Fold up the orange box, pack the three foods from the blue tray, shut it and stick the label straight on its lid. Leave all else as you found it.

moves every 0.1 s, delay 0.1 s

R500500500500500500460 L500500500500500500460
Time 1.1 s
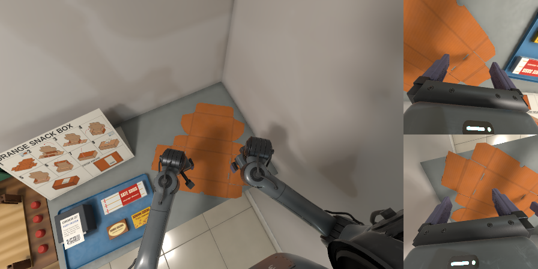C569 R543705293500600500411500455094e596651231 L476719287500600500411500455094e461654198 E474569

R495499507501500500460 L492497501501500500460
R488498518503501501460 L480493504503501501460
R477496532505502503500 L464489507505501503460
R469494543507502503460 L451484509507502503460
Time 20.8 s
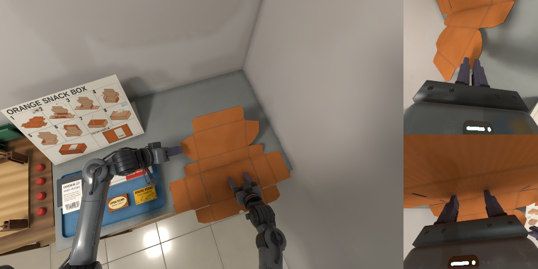C568 R538722286476565572405500468059e538650166 L477691306568563539428568515006e422655205 E512568

L493543489485491509500e510501499
L496529493490494507500e506501501
L497515496495497504500
L499505498
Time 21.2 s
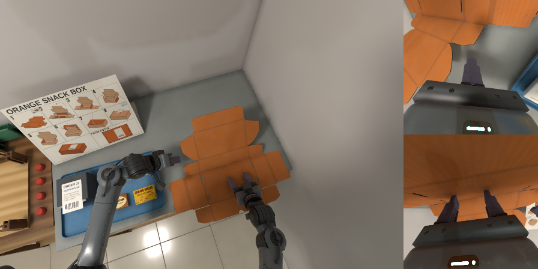C568 R538722286476565572405500468059e538650166 L474710301554579531419558491000e426655204 E512568

hold
hold
L504505499
L509511499499501500500
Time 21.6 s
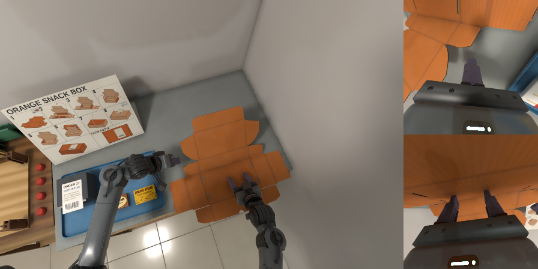C568 R538722286476565572405500468059e538650166 L474711301553580530419558489000e426655204 E512568

L515518501
L517520503501501501500
L512511494506504505500
L507499484510506509500
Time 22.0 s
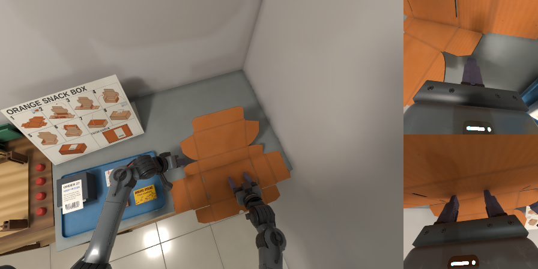C568 R538722286476565572405500468059e538650166 L480719301553580529418557490000e428655205 E512568

L505493478511507511500
L509490477511507511500
L514490479511507512500
L517490482511507511500
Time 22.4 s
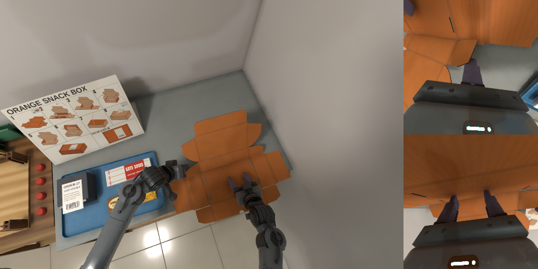C568 R538722286476565572405500468059e538650166 L483716294543582537411544507000e423653194 E512568

L521490486509506508500
L523491490506504506500
L525492496503502503500
L525495501
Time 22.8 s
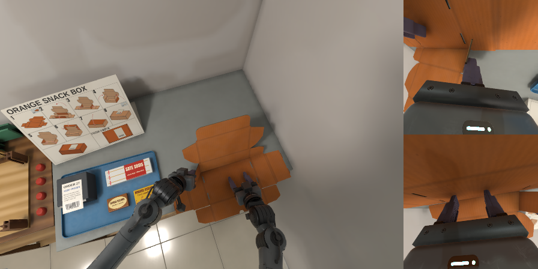C568 R538722286476565572405500468059e538650166 L492712288536582544407530520000e419651192 E512568

L521498505501500500500
L514497503
L497487493
L480475483
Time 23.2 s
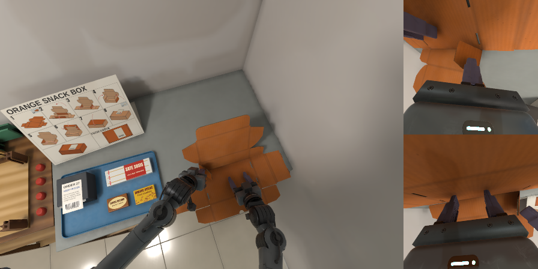C568 R538722286476565572405500468059e538650166 L501710289535582546407528521000e423653196 E512568

L472470478
R499503497 L474472479
R501493497499500499500 L486484483
R501482495500499497500 L497496486
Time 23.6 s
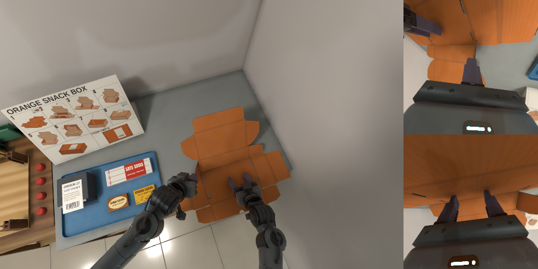C568 R538722286476565572405500468059e538650166 L491698281535582545407529521000e413648187 E512568

R505480489505494491500 L502502484500500501500
R509486481509489485496 L502504481
R511493476510487482500 L502505477499500501500
R510497475510486481494 L502505477499499501500
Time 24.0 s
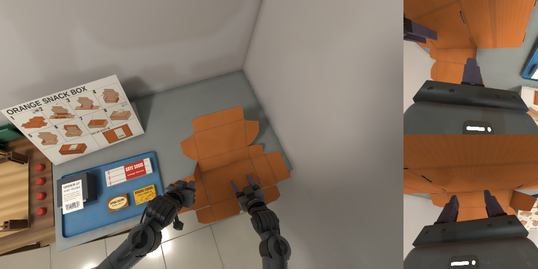C568 R540715281478563574409515461059e541648158 L491698273535582545406528521000e410646183 E512568

R510498477511486481500 L502504478500499501500
R510499477511487481500 L502504477500500501500
R510500476511487482500e515488480 L502504478500500501500
R510500476511487482495 L502504478500500502500
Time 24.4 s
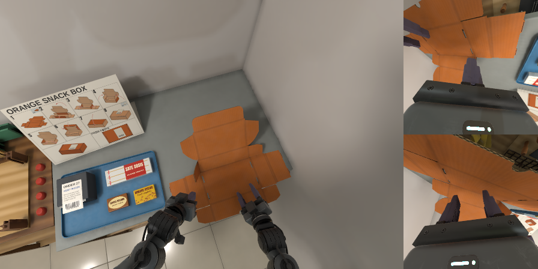C568 R545714270479557580428547448053e549643147 L492700263533583545406527520000e409643178 E512568

R510499477511487481500 L503504478
R509499476510487481500 L503504478
R509500476510487482500 L502504478500499501500
R509501477511487482497 L502504478
